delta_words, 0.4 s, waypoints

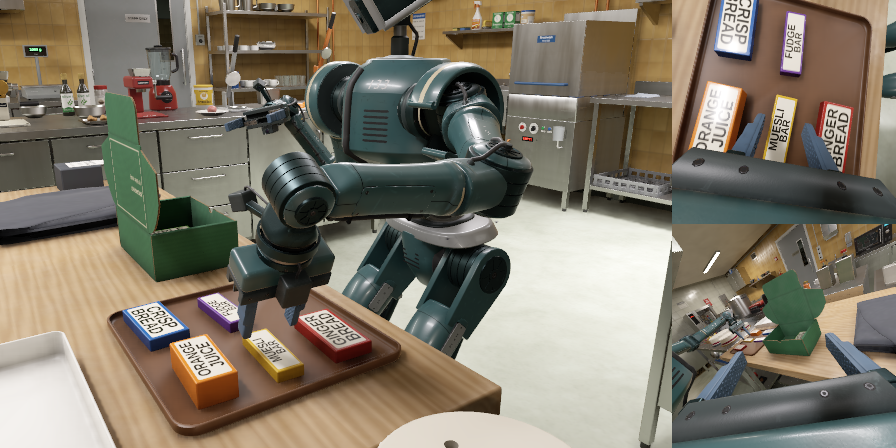R -214 156 1411, -34 7 -94, -92 20 35, 110. L -86 315 642, -23 89 40, 86 -1 51, 52. Base. Camera 372, 0 28 96, 100 1 0

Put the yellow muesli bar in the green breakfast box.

R right 0 L left 5 down 33 away 9 tipaway 0 close 6 B500500500
